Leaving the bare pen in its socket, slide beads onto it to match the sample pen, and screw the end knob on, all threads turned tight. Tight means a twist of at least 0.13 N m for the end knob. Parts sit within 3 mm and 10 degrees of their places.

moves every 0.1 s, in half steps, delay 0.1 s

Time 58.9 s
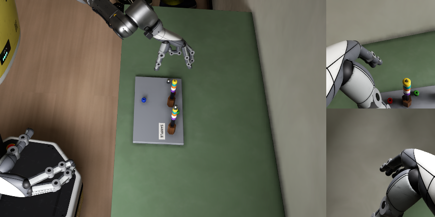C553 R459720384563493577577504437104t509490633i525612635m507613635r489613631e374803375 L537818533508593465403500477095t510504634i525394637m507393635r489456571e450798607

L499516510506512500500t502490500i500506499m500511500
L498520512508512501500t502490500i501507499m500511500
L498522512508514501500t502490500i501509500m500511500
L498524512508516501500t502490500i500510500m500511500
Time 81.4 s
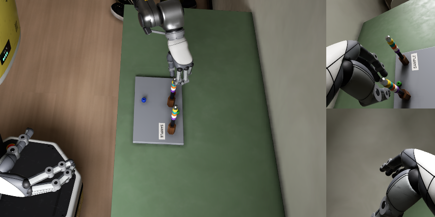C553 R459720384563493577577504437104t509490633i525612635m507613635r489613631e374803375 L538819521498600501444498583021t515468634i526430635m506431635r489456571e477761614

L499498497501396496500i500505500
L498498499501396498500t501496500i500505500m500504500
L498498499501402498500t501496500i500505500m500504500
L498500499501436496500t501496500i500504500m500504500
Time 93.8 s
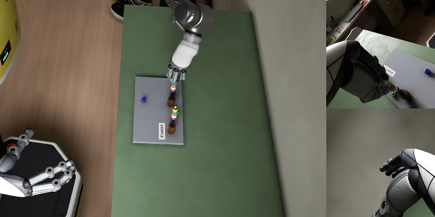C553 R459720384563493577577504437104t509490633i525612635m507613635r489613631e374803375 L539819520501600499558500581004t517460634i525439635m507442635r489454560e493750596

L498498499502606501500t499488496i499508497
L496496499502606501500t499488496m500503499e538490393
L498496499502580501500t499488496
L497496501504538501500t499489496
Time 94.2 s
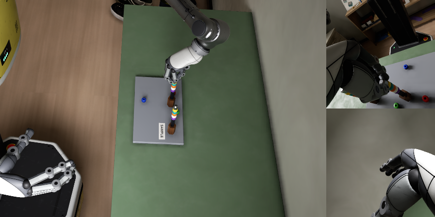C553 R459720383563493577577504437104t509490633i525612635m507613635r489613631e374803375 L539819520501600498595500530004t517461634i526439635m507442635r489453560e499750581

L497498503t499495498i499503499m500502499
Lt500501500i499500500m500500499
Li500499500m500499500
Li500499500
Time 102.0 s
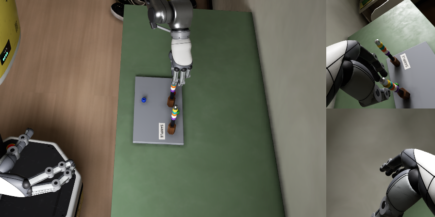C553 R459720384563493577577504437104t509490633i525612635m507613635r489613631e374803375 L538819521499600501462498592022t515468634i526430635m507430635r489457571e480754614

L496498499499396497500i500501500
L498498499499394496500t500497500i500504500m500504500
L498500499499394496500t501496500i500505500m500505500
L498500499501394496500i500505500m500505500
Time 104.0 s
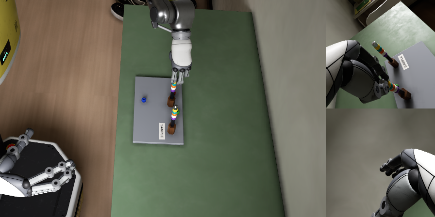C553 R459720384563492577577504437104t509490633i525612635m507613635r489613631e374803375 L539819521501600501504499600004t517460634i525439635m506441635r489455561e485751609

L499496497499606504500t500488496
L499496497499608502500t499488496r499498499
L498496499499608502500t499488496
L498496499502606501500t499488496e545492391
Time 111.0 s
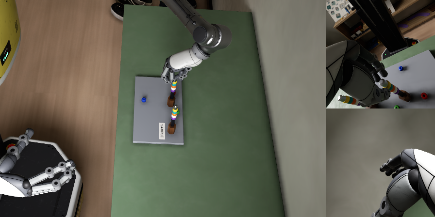C553 R459720384563493577577504437104t509490633i525612635m507613635r489613631e374803375 L539819520500600500598500521022t515469634i526430636m506431635r489457568e501750576

Lr500500502
hold
L497496501
L497486501
L497472503
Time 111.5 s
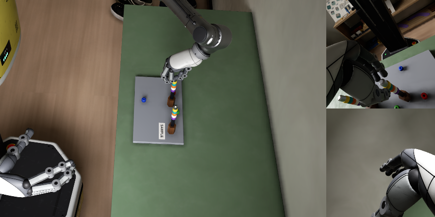C553 R459720384563493577577504437104t509490633i525612635m507613635r489613631e374803375 L539818520500600500598500521022t515469634i526430636m506430635r489456571e501750576

L497464503e506474502
L497462501e504478501
L499472502e503486499
hold
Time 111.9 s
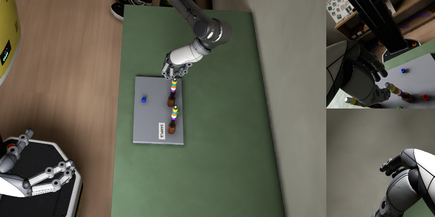C553 R459720384563492577577504437104t509490633i525612635m507613635r489613631e374803375 L539812520500600500598500521022t515469634i526430636m506430635r489456571e501746577

hold
hold
Li500498500
Lt499508502i499489502m500508494
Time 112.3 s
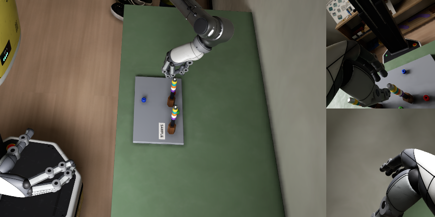C553 R459720384563493577577504437104t509490633i525612635m507613635r489613631e374803375 L539811520500600500598500521023t515469634i526430636m506430635r489456571e501746577

Lt496523503i497474503m499519478
Lt494534500i494467500m500521460
Lt495531496i494471496m501512457
Li493484496m501501473
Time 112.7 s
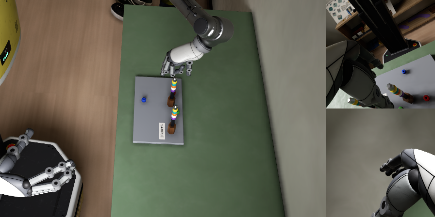C553 R459720384563493577577504437104t509490633i525612635m507613635r489613631e374803375 L539811520500600500598500521062t510502635i520394637m506453593r489456571e501746577

Lm500500488
Li498499499m500501496
Lt500501500
Lm500500499
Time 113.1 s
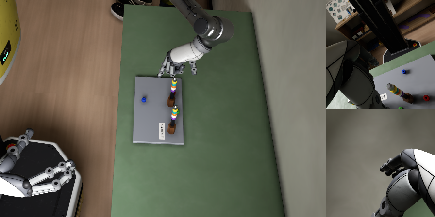C553 R459720384563493577577504437104t509490633i525612635m507613635r489613631e374803375 L539811520500600500598500521071t509510633i516391635m506453581r489456571e501746577

L499498504498486499500t501494501i500500499
L499498502498446499500t502490501i500503500
L499498504500406500500t502488501i500505500
L498498506500388500500t502490500i500505499e462502599
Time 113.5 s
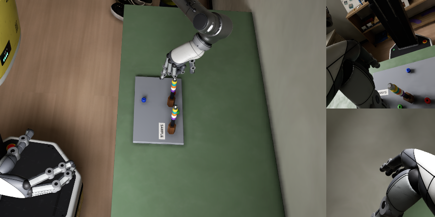C553 R459720383563492577577504437104t509490633i525612635m507613635r489613631e374803375 L539811520500600500589500545060t510502634i516398637m506453580r489456571e500746581

L497498508498384499500t502490497
L498498506496384499500t502490494i500501498
L498498506496386499500t503490491i500503498e447486596
L499498504496394499500t503490491i500507496
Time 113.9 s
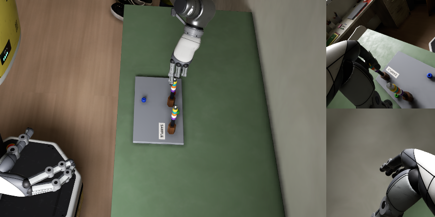C553 R459720384563493577577504437104t509490633i525612635m507613635r489613631e374803375 L539811520500600502528499596044t513488630i516402636m506453580r489456571e491746602

L497498503496402499500t502490494i500509493
L494498500496404499500t502491498i500509491e456542544
L492498499497402497500i500509492e451594528
L495498503499396497500i500509495e458610505
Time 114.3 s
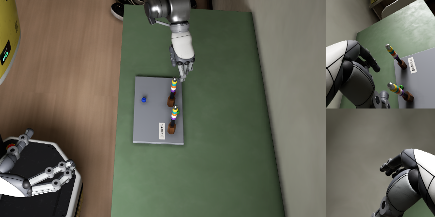C553 R459720384563493577577504437104t509490633i525612635m507613635r489613631e374803375 L539811521498600501458498591025t515476622i516415627m506453580r489456571e482746615

L497498501499390497500i501510498
L498500499499386496500i501506500
L496500499501384496500t501498499i501505500
L498500499501408496500t501497500i501504500
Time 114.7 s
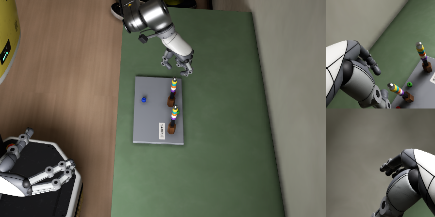C553 R459720384563493577577504437104t509490633i525612635m507613635r489613631e374803375 L538811521499600499406499534019t516474623i517425624m506453580r489456571e476766612

L498506499503454497500t500499500i500501500
L497514501t500496500i500504499m500500499r500500499
L497518503t500499500i499501500m501500500r500500501
L499518504t500498499i500502499r500500501
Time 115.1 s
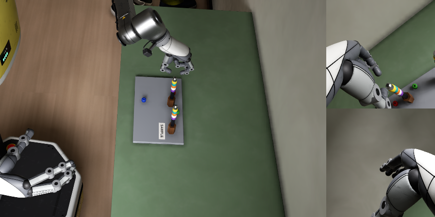C553 R459720383563493577577504437104t509490633i525612635m507613635r489613631e374803375 L538813520500600500400500504014t516471622i518429623m506453580r489456571e477775603

L499518504500500500500t500499500i500500501m500500501
L497518501
L497518501r500500499
L497518501e498504499
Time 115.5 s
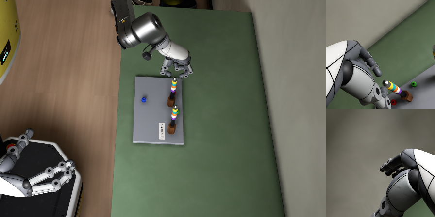C553 R459720384563493577577504437104t509490633i525612635m507613635r489613631e374803375 L538818521500600500400500504012t516470622i518429624m507453581r489456572e476778603

L499518502i500500499
L499516502
L497512501
L497508501
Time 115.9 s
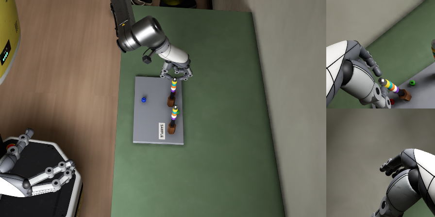C553 R459720384563493577577504437104t509490633i525612635m507613635r489613631e374803375 L538821521500600500400500504012t516470622i518429623m507453581r489456571e475779603

hold
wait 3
Lt500498500i500501500
Lt501495500i500504500
hold
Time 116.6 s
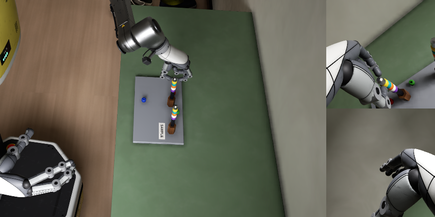C553 R459720384563493577577504437104t509490633i525612635m507613635r489613631e374803375 L538822521500600500400500504011t517469622i518429623m507453581r489456571e475779603

Lt501495500i501505500
Lt501495500i501505500
Lt501495500
Lt500499500i499500500
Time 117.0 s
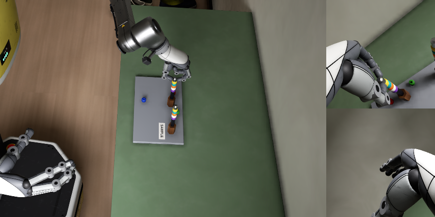C553 R459720384563493577577504437104t509490633i525612635m507613635r489613631e374803375 L538822521500600500400500504002t517463622i519435624m507453581r489456571e475779603

Lt501490496i502511495m500500498r500500499
Lt502479490i504521488m500500496r500500497
Lt503471485i506527482r500500497
Lt503471485m500500497r500500497
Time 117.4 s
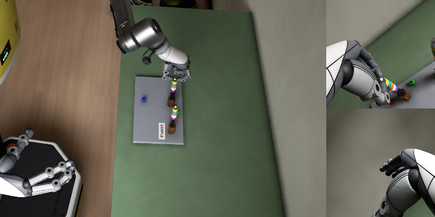C553 R459720384563493577577504437104t509490633i525612635m507613635r489613631e374803375 L539822521500600500400500504000t518460622i519437623m507453577r489456568e475779603

Lt503472486i505526483m500500497r500500497
Lt502477490i505523487m500500497r500500497
Lt501483493i503518491m500500497r500499497
Lt500488496i502513494m500500497r500499497
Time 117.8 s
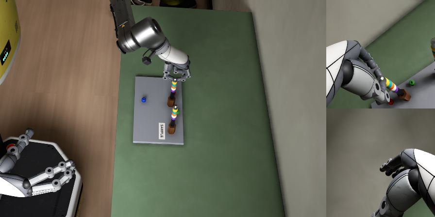C553 R459720384563493577577504437104t509490633i525612635m507613635r489613631e374803375 L539822521500600500400500504000t518459621i519437623m507453574r489456565e475779603

Lt501487495i501515492m500500497r500499497
L497500501500502500500t501488496i499514493m500500497r500499497
L497498501500514500500t501488496m500500497
L497498503500526500500t501489495m500499498r500499498
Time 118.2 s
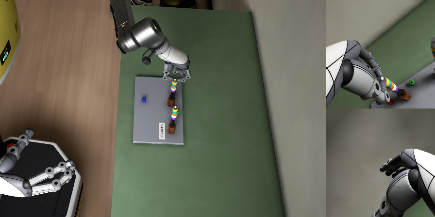C553 R459720384563493577577504437104t509490633i525612635m507613635r489613631e374803375 L538822520500600500400500505000t518459622i520436623m507453570r489455561e475779603

L499498504500522500500t501488495m500499498r500499499
Lt501487495i500515492m500499499
Lt502485494i501516491
L497498501t501485494
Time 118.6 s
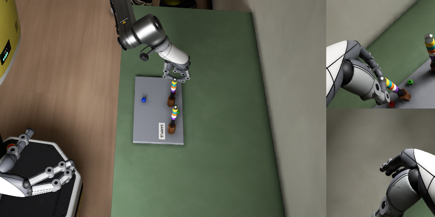C553 R459720384563493577577504437104t509490633i525612635m507613635r489613631e374803375 L539822521500600500401500517000t518460621i519437623m507452568r489454560e474777606

Lt501487495i502515493
Lt501488496i499514493
Lt502488496
Lt502487495i503515492
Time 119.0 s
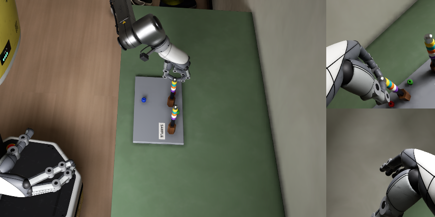C553 R459720384563493577577504437104t509490633i525612635m507613635r489613631e374803375 L539822521500600499401500517000t518460622i519437623m507452568r489454560e474777606

L497498501500506500500t502482493i504519490
L497498501500520500500t502479491i504521488
L499498502502528501500t503477489i505524485
Lt503474487i506526482
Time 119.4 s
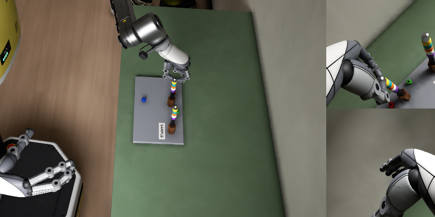C553 R459720384563493577577504437104t509490633i525612635m507613635r489613631e374803375 L539822521500600499403500525000t518459622i519436623m507452568r489454560e474776607

L497498501500506500500t503473486i505528481
Lt503473486
Lt503473486
Lt503473486
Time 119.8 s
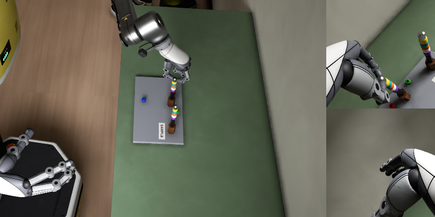C553 R459720384563493577577504437104t509490633i525612635m507613635r489613631e374803375 L539822521500600499405500530000t518459621i519436623m507452568r489454560e474774609

L497498501502508501500t503473486
L497498501502522501500t503473486
L497498501501534498500t503473486e504468518
L498498499501538498500t503473486
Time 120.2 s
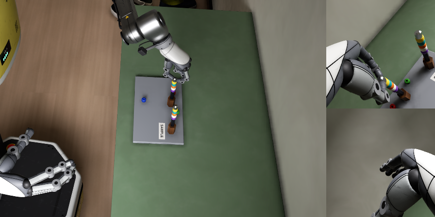C553 R459720384563493577577504437104t509490633i525612635m507613635r489613631e374803375 L539822521500600499409500542000t518459621i519436623m507452568r489454560e474771611

L499498502500532500500t503473487i506528481
L499498502500520500500t503473487
L497498501t503473487
Lt503473486
